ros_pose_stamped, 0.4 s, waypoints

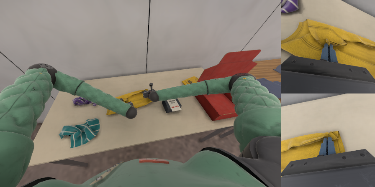R 743 -155 28, 79 18 -58, 22 -98 0, 3. L 622 67 33, 75 31 -58, 38 -93 0, 3. Base. Head -9 49. Camera 141 -15 716, 65 -10 -76, -15 -99 0
right_pose: {position: {x: 0.7430, y: -0.1548, z: 0.0285}, orientation: {x: -0.885, y: -0.099, z: -0.453, w: 0.051}}
right_gripper: {position: 0.0028}
left_pose: {position: {x: 0.6223, y: 0.0670, z: 0.0328}, orientation: {x: -0.872, y: -0.172, z: -0.450, w: 0.089}}
left_gripper: {position: 0.0031}
base: {forward: 0.0000, left: 0.0000, turn_left: 0.000}
head: {pan: -0.152, tilt: 0.849}

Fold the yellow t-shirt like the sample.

right_pose: {position: {x: 0.7411, y: -0.1545, z: 0.0285}, orientation: {x: -0.885, y: -0.099, z: -0.452, w: 0.051}}
right_gripper: {position: 0.0032}
left_pose: {position: {x: 0.6203, y: 0.0673, z: 0.0328}, orientation: {x: -0.872, y: -0.172, z: -0.449, w: 0.090}}
left_gripper: {position: 0.0035}
base: {forward: 0.0002, left: 0.0000, turn_left: 0.000}
head: {pan: -0.145, tilt: 0.847}
